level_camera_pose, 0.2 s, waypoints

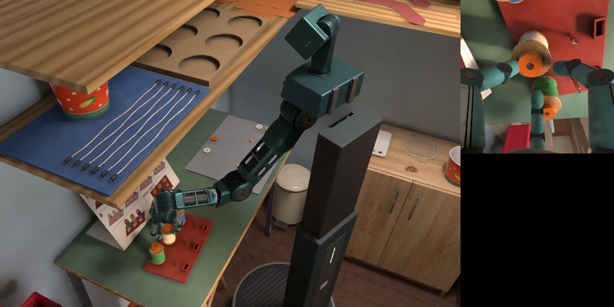R -235 1241 966, -1 100 0, 43 1 -90, 47, tips 0 -34 153, 27 16 152, -27 15 152. Base. Camera 2223, 1 66 75, 100 -1 0
R441810492499600500543501410047t500500500i500500500m500500500 B500500500

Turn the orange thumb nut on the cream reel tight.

R447811495500600500544500410045t500503500i499500500m499500500
